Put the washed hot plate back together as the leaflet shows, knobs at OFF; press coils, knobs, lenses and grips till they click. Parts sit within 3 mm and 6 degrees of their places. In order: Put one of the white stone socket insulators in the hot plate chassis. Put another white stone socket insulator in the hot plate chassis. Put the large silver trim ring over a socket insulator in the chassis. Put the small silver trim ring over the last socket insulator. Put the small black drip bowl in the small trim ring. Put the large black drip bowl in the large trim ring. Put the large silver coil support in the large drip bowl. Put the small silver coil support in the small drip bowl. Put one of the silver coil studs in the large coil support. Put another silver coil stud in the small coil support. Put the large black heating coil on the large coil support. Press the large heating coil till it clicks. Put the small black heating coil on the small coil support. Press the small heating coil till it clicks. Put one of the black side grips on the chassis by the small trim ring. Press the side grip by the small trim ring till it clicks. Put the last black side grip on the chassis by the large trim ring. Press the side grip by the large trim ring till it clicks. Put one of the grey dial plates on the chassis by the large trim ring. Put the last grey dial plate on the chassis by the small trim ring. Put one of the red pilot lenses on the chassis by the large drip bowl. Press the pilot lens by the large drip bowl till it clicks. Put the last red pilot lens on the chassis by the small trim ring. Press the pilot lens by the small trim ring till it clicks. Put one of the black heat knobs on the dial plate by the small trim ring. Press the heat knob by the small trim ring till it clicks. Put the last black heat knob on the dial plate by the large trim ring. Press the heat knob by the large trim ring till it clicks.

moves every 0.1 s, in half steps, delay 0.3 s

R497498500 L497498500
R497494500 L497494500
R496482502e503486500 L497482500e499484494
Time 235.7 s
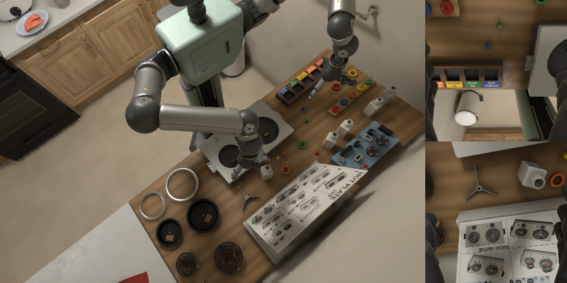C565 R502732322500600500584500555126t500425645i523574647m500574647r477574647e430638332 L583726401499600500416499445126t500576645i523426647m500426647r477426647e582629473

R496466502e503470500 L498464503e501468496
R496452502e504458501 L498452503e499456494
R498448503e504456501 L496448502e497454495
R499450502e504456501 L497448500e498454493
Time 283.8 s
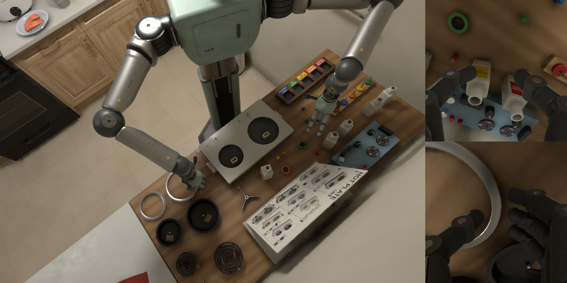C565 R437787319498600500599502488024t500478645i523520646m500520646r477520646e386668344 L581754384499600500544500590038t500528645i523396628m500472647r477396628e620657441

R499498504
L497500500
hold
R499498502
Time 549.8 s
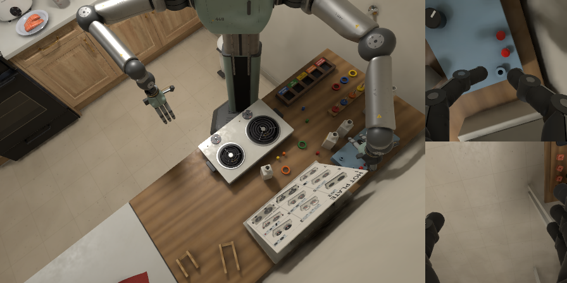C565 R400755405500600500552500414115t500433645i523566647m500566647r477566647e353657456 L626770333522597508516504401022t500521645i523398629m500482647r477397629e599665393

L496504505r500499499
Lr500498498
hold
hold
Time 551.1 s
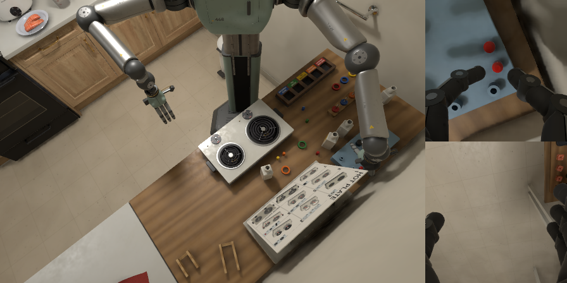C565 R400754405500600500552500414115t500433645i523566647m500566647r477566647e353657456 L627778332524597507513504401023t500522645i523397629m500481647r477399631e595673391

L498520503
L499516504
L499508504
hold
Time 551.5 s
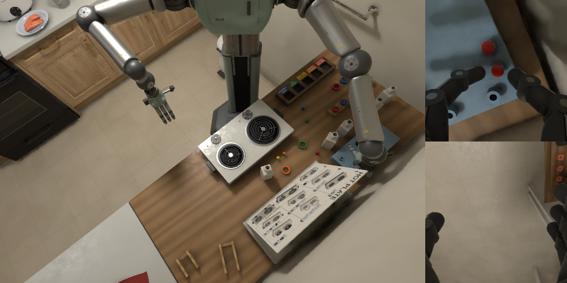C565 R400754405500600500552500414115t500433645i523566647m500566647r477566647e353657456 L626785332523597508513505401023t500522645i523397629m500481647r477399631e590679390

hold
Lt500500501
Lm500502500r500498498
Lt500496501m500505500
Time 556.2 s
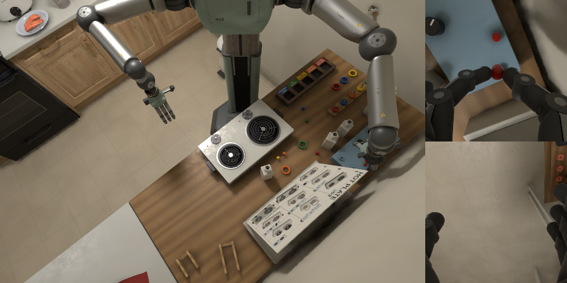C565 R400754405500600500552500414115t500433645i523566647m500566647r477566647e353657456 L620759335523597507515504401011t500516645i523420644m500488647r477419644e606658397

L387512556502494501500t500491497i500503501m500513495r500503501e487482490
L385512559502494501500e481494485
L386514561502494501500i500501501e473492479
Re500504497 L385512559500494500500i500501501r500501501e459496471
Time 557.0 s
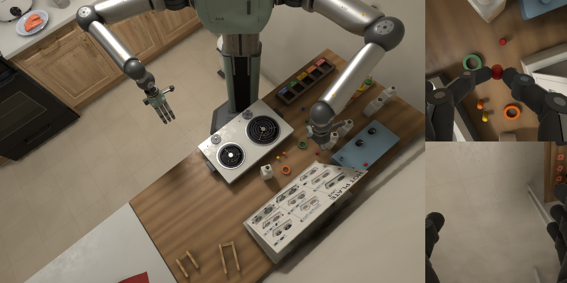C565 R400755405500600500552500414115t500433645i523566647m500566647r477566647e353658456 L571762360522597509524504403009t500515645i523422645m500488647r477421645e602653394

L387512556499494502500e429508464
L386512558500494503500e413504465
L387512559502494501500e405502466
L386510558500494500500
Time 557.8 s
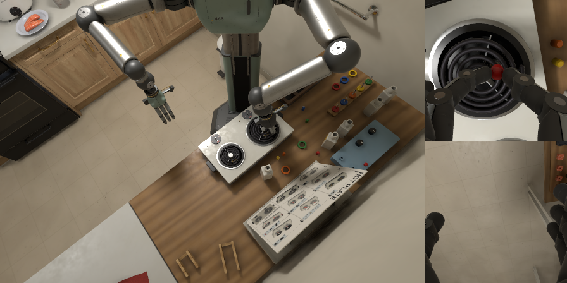C565 R399755405500600500552500414115t500433645i523566647m500566647r477566647e353657456 L522767384522597511532504406009t500515645i523422645m500488647r477422645e567655380

L397514554500494500500t500496498i500497498m500507497r500496498
L420528544500496500500t500497499i500496498m500506498r500494498
L448534528i500494497r500493497
L480530515500498503500t500496499i500494497r500494497
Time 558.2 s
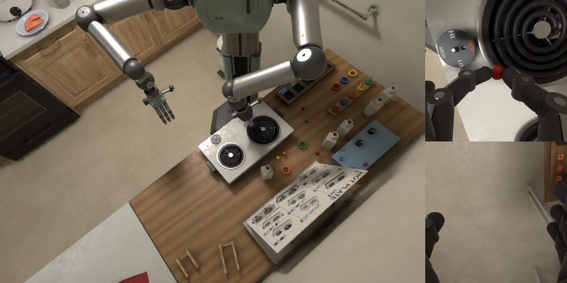C565 R399755405500600500552500414115t500433645i523566647m500566647r477566647e353658456 L498770396521597513537504407010t500516645i523422645m500488647r477422645e544660379

Li500495497
hold
Li500497498r500498498
hold
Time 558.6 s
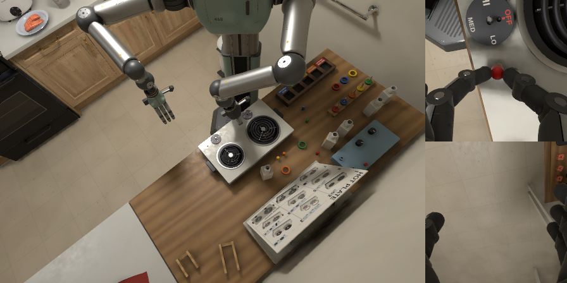C565 R399755405500600500552500414115t500433645i523566647m500566647r477566647e353658456 L491775400520597513539504408011t500516645i523415642m500488647r477415642e538665381

hold
hold
L503498500
hold
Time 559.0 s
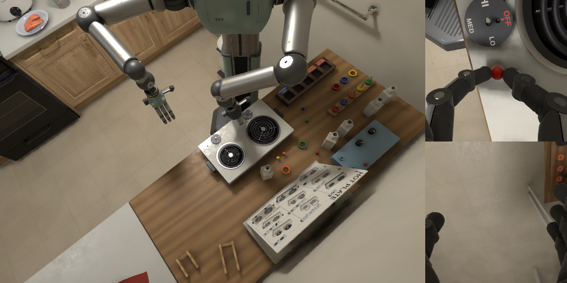C565 R399754405500600500552500414115t500433645i523566647m500566647r477566647e353658456 L491775400520597513539505408011t500516645i523412640m500488647r477413640e538665380

hold
hold
hold
L503502502497500500500
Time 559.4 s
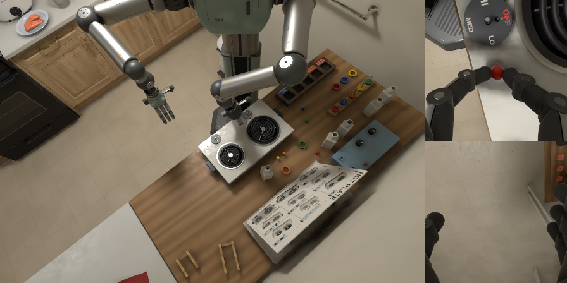C565 R399755405500600500552500414115t500433645i523566647m500566647r477566647e353658456 L491775399520597513539505408011t500516645i523412640m500488647r477413640e538665380

L503506502
L503510502496500502500
L503512502
L505514504499502502500e492502501
L503514502e492504501
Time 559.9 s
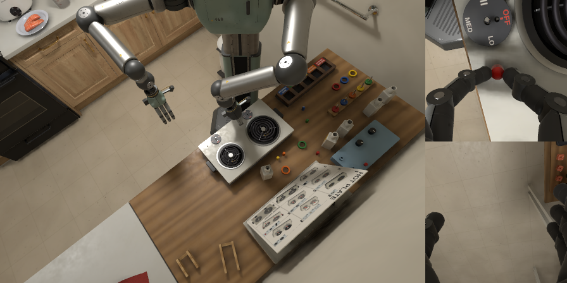C565 R399755405500600500552500414115t500433645i523566647m500566647r477566647e353658456 L491776399519597511539503408011t500516645i523412640m500488647r477413640e538665381

L502508501
hold
Lt500495498
Lt500494498i500501501m500508497r500501501
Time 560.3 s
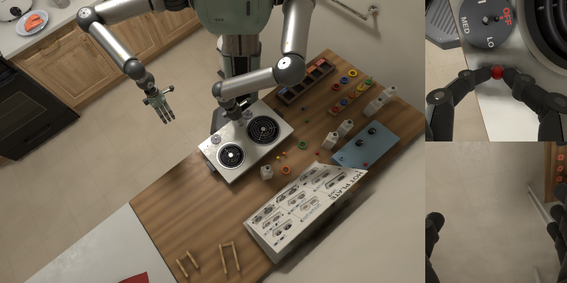C565 R399755405500600500552500414115t500433645i523566647m500566647r477566647e353658456 L491779400519598511538503407011t500516645i523412640m500488647r477413640e537666381

Lt500505500i500495496m500498500r500497498
Lt500504499r500495497
Li500495496m500498500r500495497
Lt500504500i500495496m500498500r500495496
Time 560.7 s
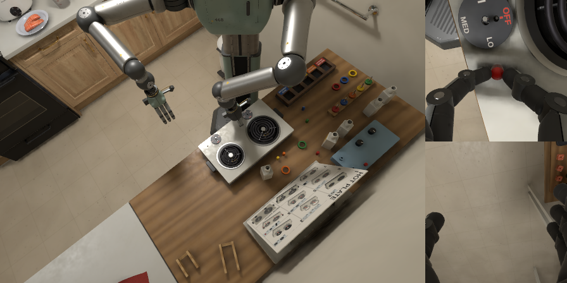C565 R399754405500600500552500414115t500433645i523566647m500566647r477566647e353658456 L492779399519598511538503407010t500516645i523412640m500488647r477413640e537666381

Lt500503501i500495496m500497500r500495496
Lt500501501i500496497r500495496
Lm500497500r500496497
Lm500497500r500497498
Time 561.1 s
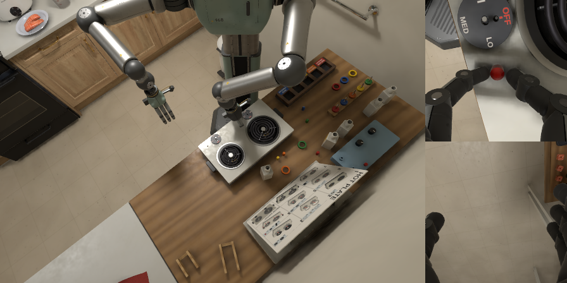C565 R399755405500600500552500414115t500433645i523566647m500566647r477566647e353658456 L492779399519598511538503408019t500521645i523405634m500485647r477406635e537666381

Li500499499
Li500499499m500498500r500498499
Lr500498498
Lr500498498
Lr500498498
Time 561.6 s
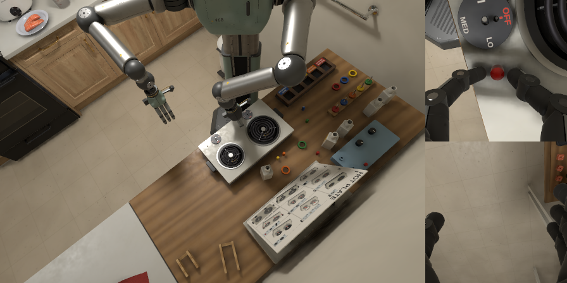C565 R399755405500600500552500414115t500433645i523566647m500566647r477566647e353658456 L492779399519598511538503408022t500521645i523403632m500481647r477401632e537666381

L502496501i500495497r500496497
L503484502499500502500
L503472502496500505500i500496497
L505476504493500512500
L505486504490500520500
L508494503487500523500
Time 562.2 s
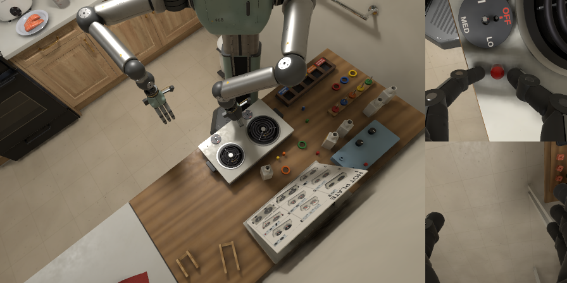C565 R399755405500600500552500414115t500433645i523566647m500566647r477566647e353658456 L492777399518598510538502407023t500521645i523397629m500480647r477396628e539664380

L508496503487500523500
L505498504493500515500
hold
hold
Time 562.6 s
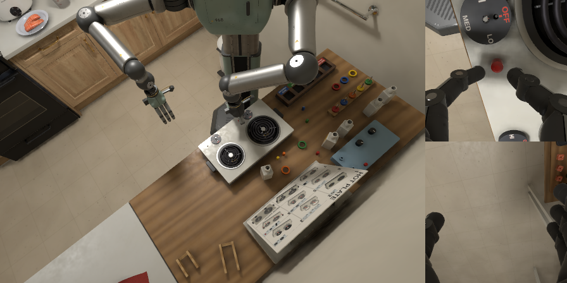C565 R399754405500600500552500414115t500433645i523566647m500566647r477566647e353658456 L492775400504600502538500407023t500521645i523397628m500480647r477396628e550663379

hold
hold
L503498502t500485498m500515497
hold
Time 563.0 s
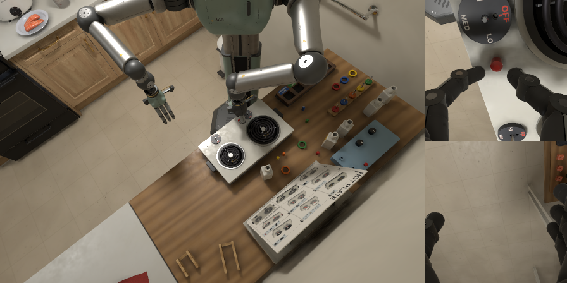C565 R399754405500600500552500414115t500433645i523566647m500566647r477566647e353658456 L492775400500600500538500407023t500521645i523397628m500480647r477396628e552663379

hold
hold
hold
hold
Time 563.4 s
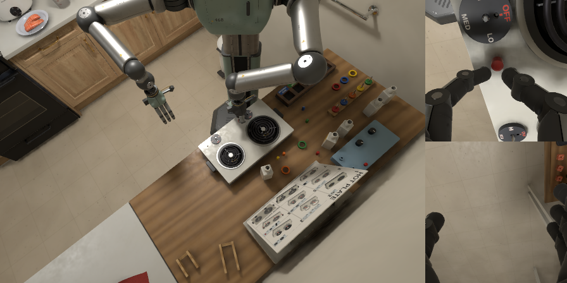C565 R399754405500600500552500414115t500433645i523566647m500566647r477566647e353658456 L492775400500600500538501407000t500510644i523397628m500492645r477396628e552663379

hold
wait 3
L503510502
L503520502
L503522502
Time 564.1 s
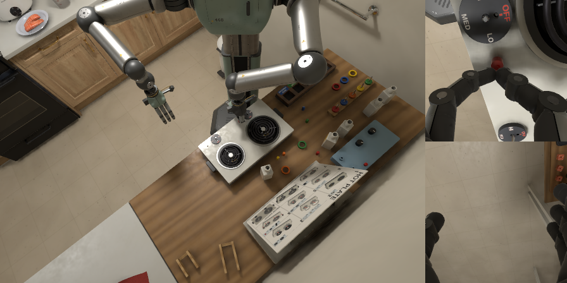C565 R399755405500600500552500414115t500433645i523566647m500566647r477566647e353658456 L492774400500600500538501407000t500508644i523397628m500493645r477396628e552663379

L502520501
L502528501t500496499m500505499
L503532500t500495499m500508500
L503534500t500493498m500510500
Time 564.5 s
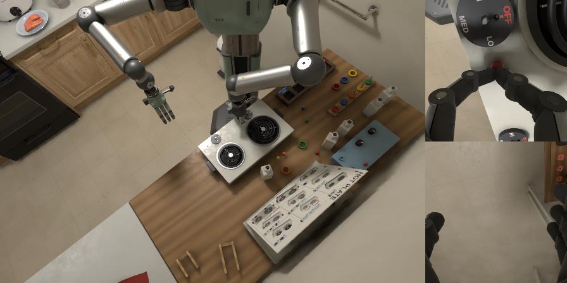C565 R399754405500600500552500414115t500433645i523566647m500566647r477566647e353658456 L492778400500600500538501407000t500508644i523397628m500493644r477396628e551666379

Lt500491498m500511500
Lt500489498
Lt500487497m500511500
L503532500
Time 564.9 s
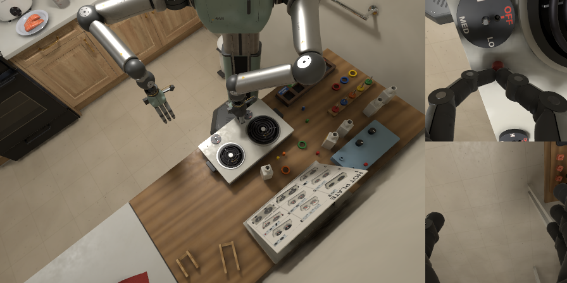C565 R400754406500600499552500414115t500433645i523566647m500566647r477566647e353658455 L492778400499600500538500407000t500509644i523397628m500493644r477396628e551666379

L503516500
L503500500501498498500
L501494498507498488500
L498494499515500478500t500500498m500503496e445488502
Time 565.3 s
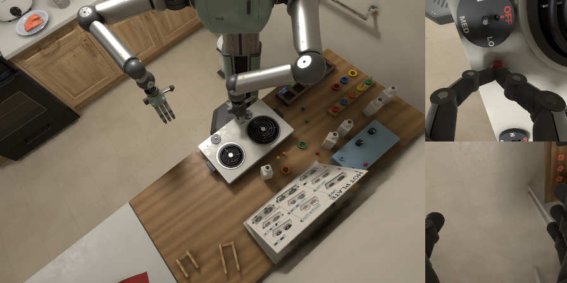C565 R400755406500600500552500414115t500433645i523566647m500566647r477566647e353658455 L492777400500600500538500407000t500508645i523397628m500493646r477396628e551666379

L499494502517500472500m500504495
L498492503515498474500
L499494504510498485500
hold
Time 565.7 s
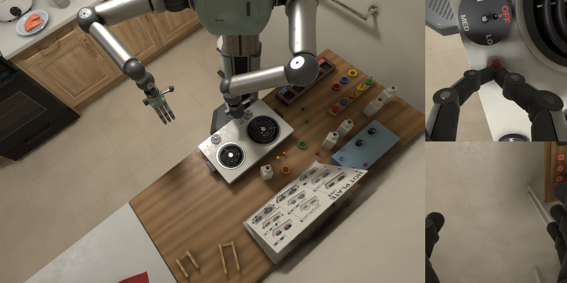C565 R399755405500600500552500414115t500433645i523566647m500566647r477566647e353658456 L492776399511599508538503408000t500507645i523397628m500493646r477396628e546664379

hold
hold
hold
hold
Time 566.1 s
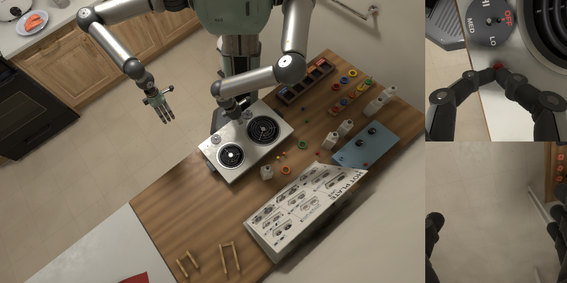C565 R399754405500600500552500414115t500433645i523566647m500566647r477566647e353658456 L492775400520597514539505408000t500508644i523397628m500493645r477396628e538664380

Lt500513501m500488502
Lm500487502
hold
hold
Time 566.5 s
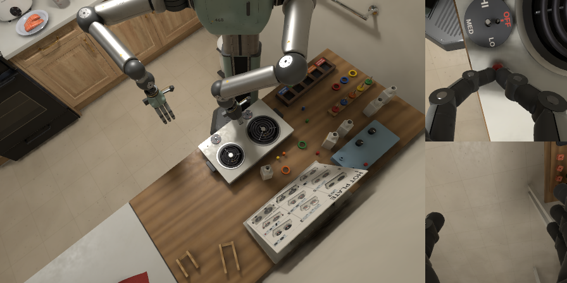C565 R399754405500600500552500414115t500433645i523566647m500566647r477566647e353658456 L492776400520597513539505408001t500510644i523397628m500492645r477396628e538664380

Lt500503500
hold
hold
hold
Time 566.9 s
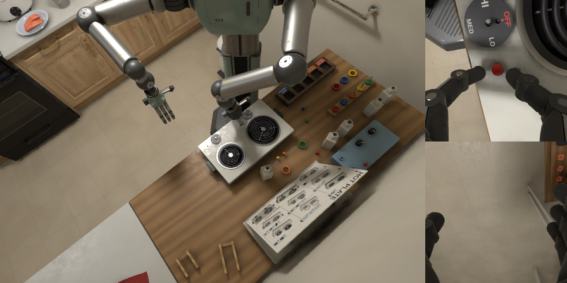C565 R399754405500600500552500414115t500433645i523566647m500566647r477566647e353658456 L492776400520597513539505408023t500521645i523397628m500480647r477396628e538664380

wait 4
L504500501
hold
L503498502
hold
L503500502
L502508501
L500516503501502498500
L500518503
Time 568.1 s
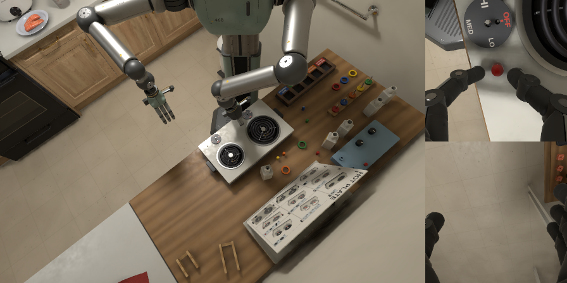C565 R399754405500600500552500414115t500433645i523566647m500566647r477566647e353658456 L492776400520597513539505408023t500521645i523397628m500480647r477396628e538664380

L502516501
L503510502
L503504502
hold
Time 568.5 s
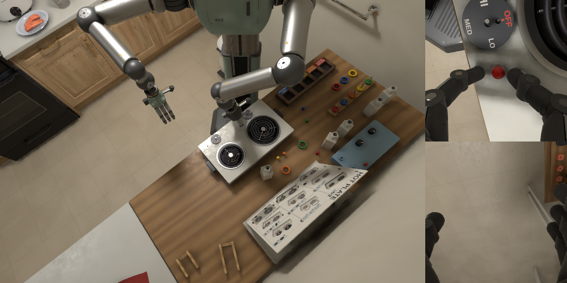C565 R399754405500600500552500414115t500433645i523566647m500566647r477566647e353658456 L492778400521597514538505408023t500521645i523397628m500480647r477396628e536666381

hold
Lt500499500i500501501m500502500r500501501
Lt500496500m500505500
Lm500505500
Lt500496500m500505500
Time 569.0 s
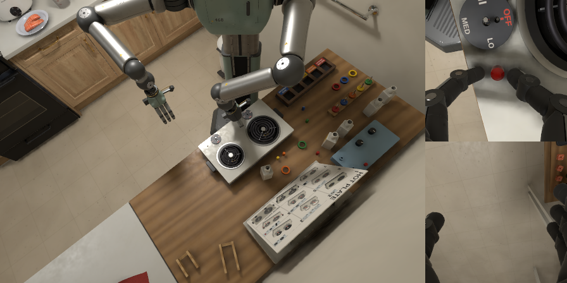C565 R399755405500600500552500414115t500433645i523566647m500566647r477566647e353658456 L492779400521597513538504408022t500521645i523397628m500481647r477396628e536667381

Lt500496500m500505500
L502502504502500501500t500496501m500505500
Lm500501500
L502498504t500499499m500504498r500501501
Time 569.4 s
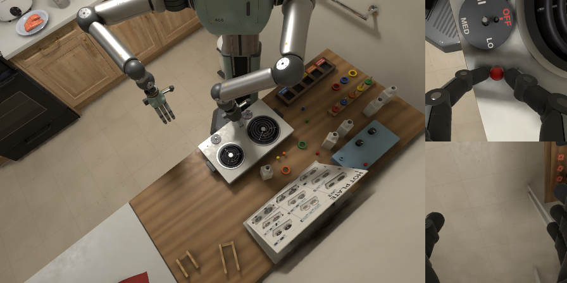C565 R399755405500600500552500414115t500433645i523566647m500566647r477566647e353658456 L492780399521597513538504408013t500517644i523397629m500486647r477397629e536667381

L502496504t500496498i500504503m500509496r500504503
Lt500492496i500506505m500513494r500506505
L503496502t500494498i500506505m500508497r500506505
Lt500497499i500506505m500504499r500506505
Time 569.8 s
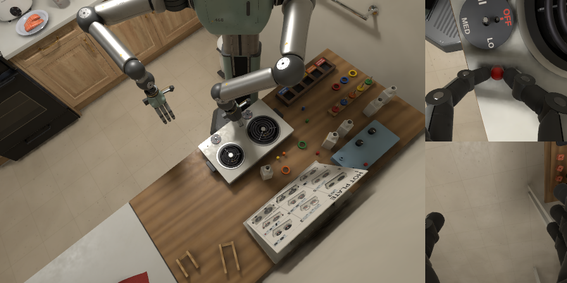C565 R399755405500600500552500414115t500433645i523566647m500566647r477566647e353658456 L492779400521597514538505408011t500517645i523398630m500488646r477398630e536667381

Li500506505r500506505
Li500507505r500507505
L503496502t500496498m500505498
Lr500503502
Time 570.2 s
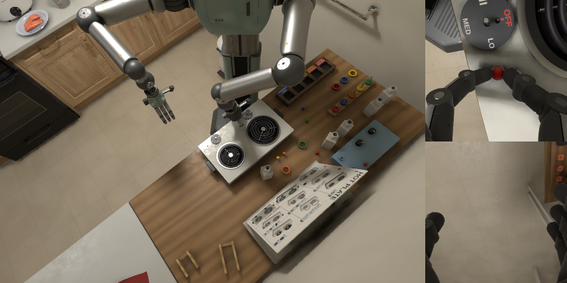C565 R399754405500600500552500414115t500433645i523566647m500566647r477566647e353658456 L492779400520597514538505408010t500517645i523406636m500488646r477406636e537667381

L502496501t500496499i500502501r500502501
hold
hold
Lt500497499i500501500r500501500
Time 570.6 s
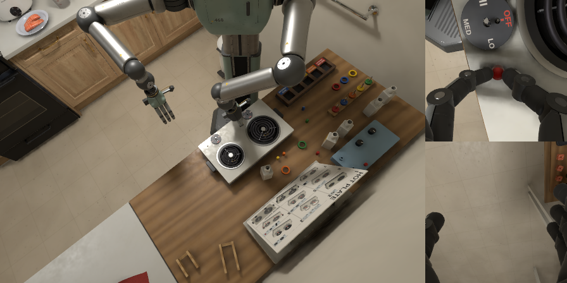C565 R399754405500600500552500414115t500433645i523566647m500566647r477566647e353658456 L492778400520597514538505408008t500515644i523411639m500490646r477411639e537666381

Lt500505500i500495496m500498500r500495497
Lt500503499
Lt500503499i500495496m500498500r500495496
Lt500504500i500495496m500498500r500495496
Lt500503501i500495496m500498500r500495496
Lm500497500r500495496
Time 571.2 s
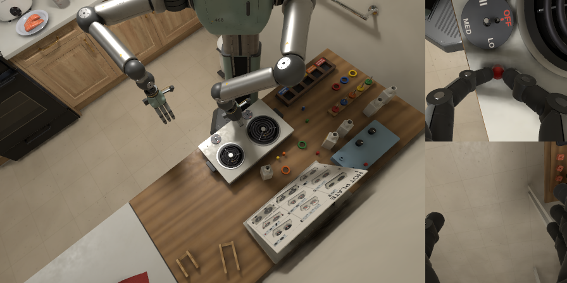C565 R399755405500600500552500414115t500433645i523566647m500566647r477566647e353658456 L492778400520597514538505408010t500517644i523408637m500489646r477408637e537666381

Lm500497500r500495496
Lt500501501m500496501r500496496
Lm500496501
Lm500496501r500498499
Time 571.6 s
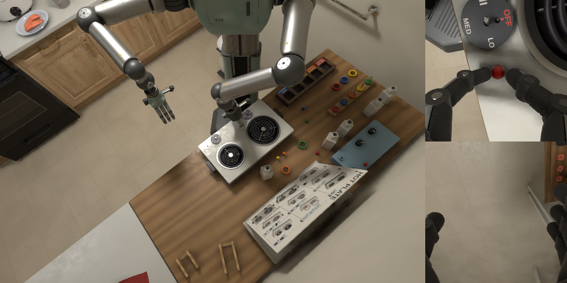C565 R399755405500600500552500414115t500433645i523566647m500566647r477566647e353658456 L492778400520597514538505408016t500520644i523403633m500487646r477402633e537666381

Lm500497500r500501501
Lr500500501
Lr500498498
L503494502
